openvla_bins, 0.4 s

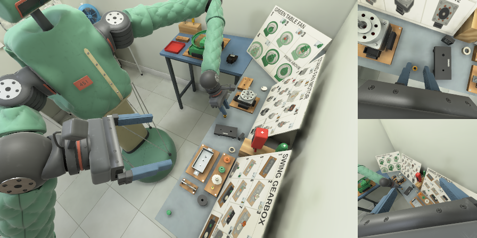R -49 42 350, 88 -10 46, 38 72 -58, 110. L 249 -49 903, 53 63 57, -48 77 -42, 32. Camera 824, -18 -55 -81

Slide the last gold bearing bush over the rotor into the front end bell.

128 128 128 128 128 128 255 129 130 131 128 128 128 74
